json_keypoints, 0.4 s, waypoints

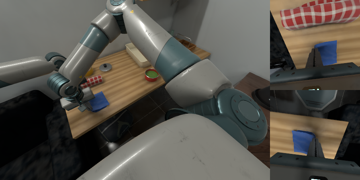R 464 56 40, 14 0 -99, 0 100 0, 3. L 552 57 40, -14 0 -99, 1 -100 0, 3. Base. Head -34 54. Camera 117 -40 544, 49 -33 -81, -56 -83 0
{"right": {"points": [447.1, 56.0, 158.5, 463.9, 44.8, 39.6, 464.0, 67.6, 39.7]}, "left": {"points": [569.1, 57.0, 158.5, 552.1, 45.2, 39.8, 551.9, 68.5, 39.7]}, "base": [0.0, 0.0, 0.000], "head": [-0.591, 0.934]}

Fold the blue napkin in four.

{"right": {"points": [447.4, 55.7, 158.6, 464.2, 26.6, 39.7, 464.2, 85.4, 39.8]}, "left": {"points": [569.0, 57.2, 158.5, 552.0, 44.1, 39.8, 551.8, 69.9, 39.7]}}
